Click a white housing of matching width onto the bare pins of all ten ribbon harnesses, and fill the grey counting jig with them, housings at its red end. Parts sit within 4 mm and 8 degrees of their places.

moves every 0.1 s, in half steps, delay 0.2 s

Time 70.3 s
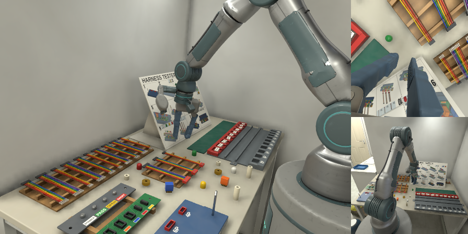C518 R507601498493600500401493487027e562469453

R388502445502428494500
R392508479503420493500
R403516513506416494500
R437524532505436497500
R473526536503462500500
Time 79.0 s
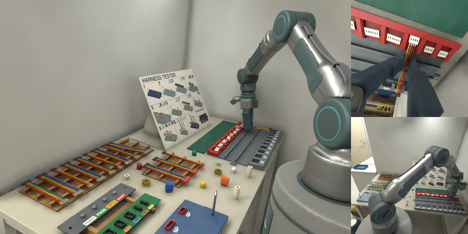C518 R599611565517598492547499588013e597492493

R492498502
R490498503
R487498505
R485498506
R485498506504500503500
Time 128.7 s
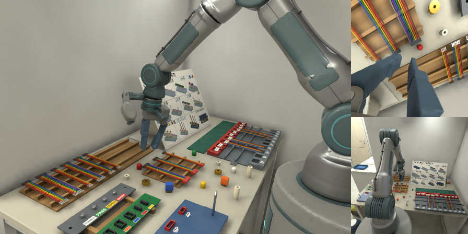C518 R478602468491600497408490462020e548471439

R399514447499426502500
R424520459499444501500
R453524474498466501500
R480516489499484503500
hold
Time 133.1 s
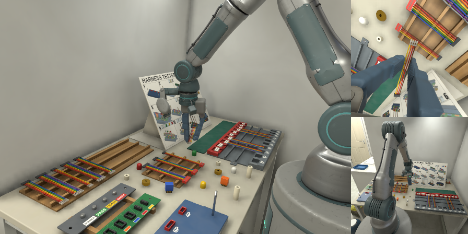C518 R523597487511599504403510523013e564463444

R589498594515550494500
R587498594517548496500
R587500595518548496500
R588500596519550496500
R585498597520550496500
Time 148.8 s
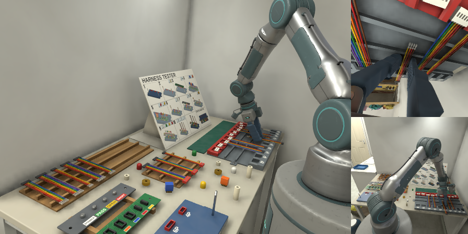C518 R605612540544590496543484589021e590481484

R496496500517500552500
R496496500516500548500
R498496501511500528500
hold
R499498498501500502500
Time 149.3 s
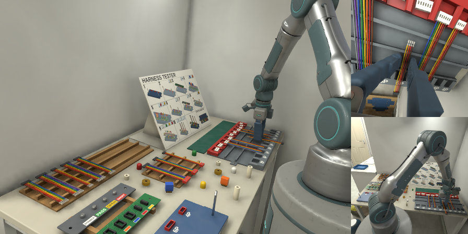C518 R604612540507599508548490587021e602472478

hold
R501498497
hold
R501498497
R504502494501502502500
R505504491501504502500
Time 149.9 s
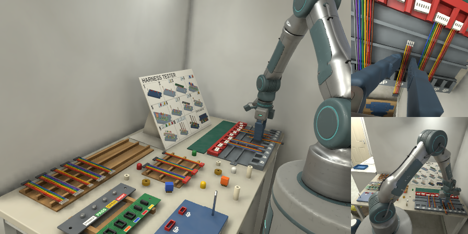C518 R604612540505599509548489587021e604472477

R504504494
R503502496500502500487
R501500497
hold
hold
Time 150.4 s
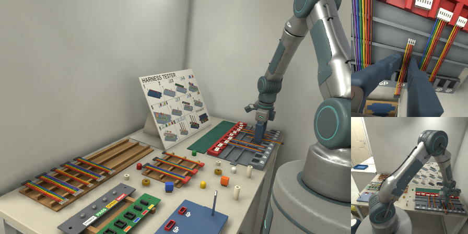C518 R604613540504599509550490586020e605472478

R501494497
R501484497
R502470504
R507464528504498494500
R513464556506498490500
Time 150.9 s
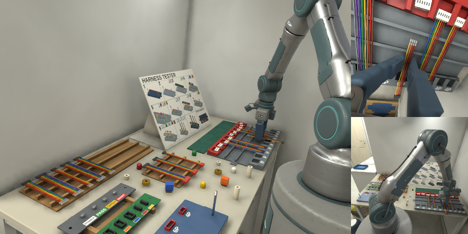C518 R604611540504599509550490586013e604471477

R519474584508498485500
R524486604509496482500
R526496611511496480500
R524498609513496479500
R518502590512496482500
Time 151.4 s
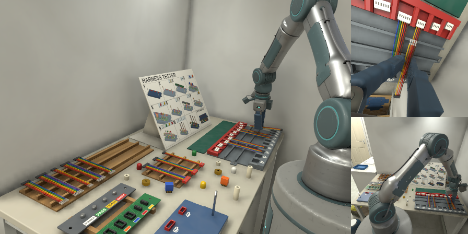C518 R609605560515598515546480586013e604475480

R514506565510496488500
R508512535
R503518509
R501514497502500499500
hold
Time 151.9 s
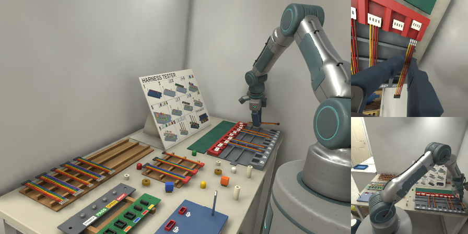C518 R613608578525594522541469586013e602486490

hold
hold
hold
R494500502499498498500
R489504504499496498500
R487504504
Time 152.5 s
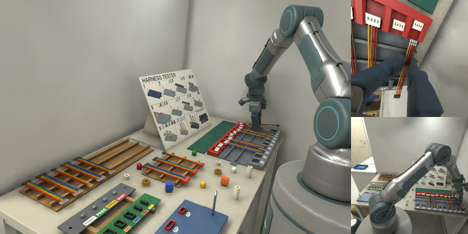C518 R613610578526594522541468586013e602487491

R489500504
R490496503
R492496502
R494498502
R496498501
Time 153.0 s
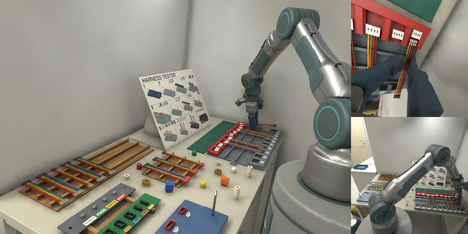C518 R609611580526594522539468586013e600489492

R496496501
R494496502
R494498500504500505500
R492500502507500510500
R492500502
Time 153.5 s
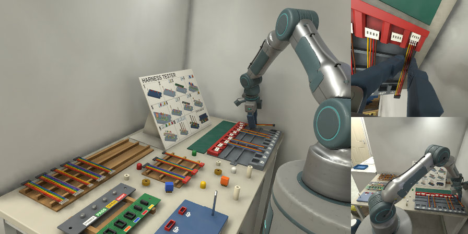C518 R608611580526594522539469586013e599490492

R492498502503500503500
hold
hold
R498496499498500501500
R501494498495500497500
R503494495
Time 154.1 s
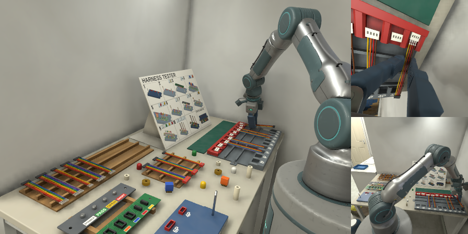C518 R608611580523594525540468586013e600489492

R505496494
hold
hold
hold
hold
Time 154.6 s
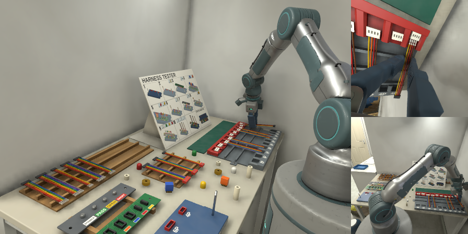C518 R609611580524594523540469586013e600489492

R501496497
hold
R503496497501500502500
R503496497503500503500
R499496498
hold
R496498501
R496498501
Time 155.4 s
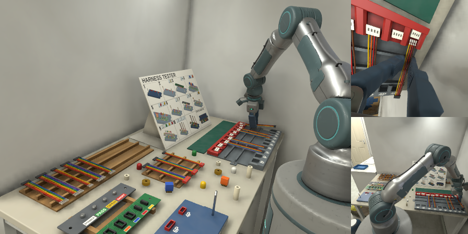C518 R609611580522594524541469586013e601488491

R496496499
R496498499501500504500
R494498502505500509500
R496498501505500509500
hold
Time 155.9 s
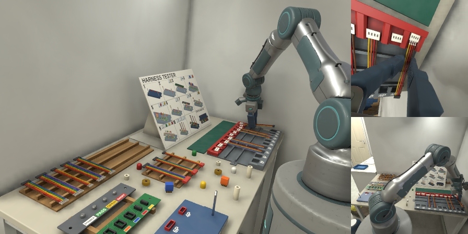C518 R608611581522595524541469586013e600489492

hold
hold
hold
hold
R498498499
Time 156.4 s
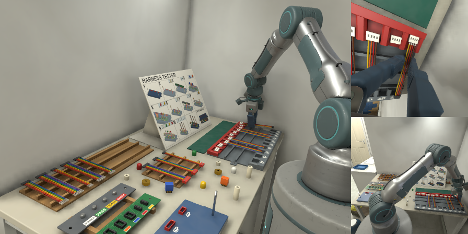C518 R607611581518595526542469585013e601488491

R492498502
R490498503
R489496504501500502500
R487496506
R487496506
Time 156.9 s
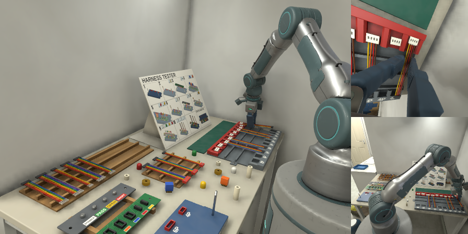C518 R607611581518595526542469585013e601489492

hold
R489496506
R498496501
R509496495
R516496491504500505500
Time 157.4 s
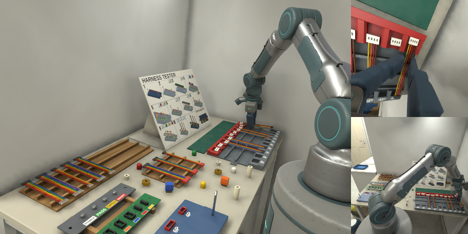C518 R606611581518595525542470585013e601489492

R519496488507500510500
R515496489508500514500
R510496493506500513500
R505498496504500507500
hold
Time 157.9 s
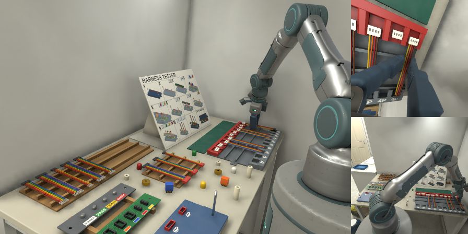C518 R609611580511595530544468584013e604486490

hold
hold
R501496498500498500500
R502498499499498498510
R502498499499500498503
R499496498
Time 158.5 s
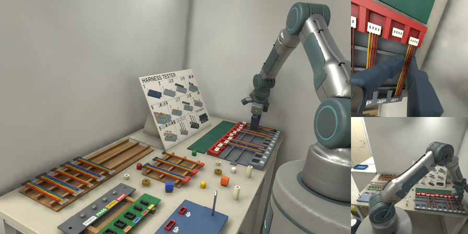C518 R610611580509595531544468584013e606485489

R496478495500498500500
R487462485500492500500
R460456461500476500500
R428462436498460501512
R407472423498450500500
